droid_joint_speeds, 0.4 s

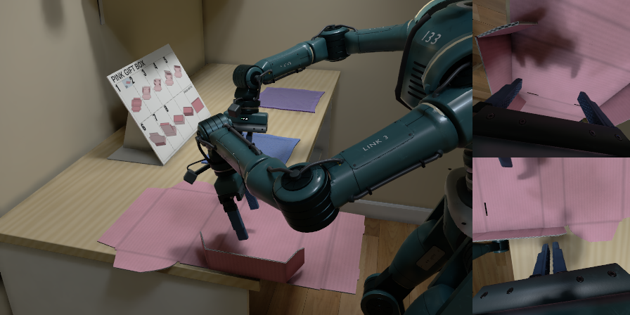R joints 77 29 -89 82 -92 71 -46, 516 -83 896, 1 25 -97, 99 12 4, 7. L joints 60 30 -69 83 78 -103 53, 443 151 871, -31 -1 -95, 5 -100 0, 110. Torso joints 428. Base. Camera 221 987 1441, 25 -86 -44, -96 -27 -2

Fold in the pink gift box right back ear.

[-0.09, 0.00, 0.00, -0.16, -0.01, -0.09, 0.17, 1.00, -0.08, -0.08, -0.09, -0.10, -0.11, 0.10, -0.20, 0.00, 0.000, 0.000, 0.000, 0.000]
